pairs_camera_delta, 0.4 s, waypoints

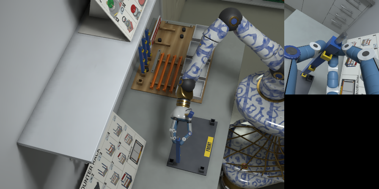R 147 199 1548, -19 97 -13, -97 -16 19, 9, tips 0 -19 147, 7 7 144, -7 7 143. Base. Camera 1684, -8 -54 -84

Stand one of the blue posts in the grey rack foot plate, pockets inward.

position x=-30 y=-4 z=+10 grip=-9 thumb thumb_x=+0 thumb_y=+27 thumb_z=-16 index index_x=-3 index_y=-18 index_z=-7 middle middle_x=+2 middle_y=-18 middle_z=-6 | base forward=+0 left=+0 turn_left=+0.0
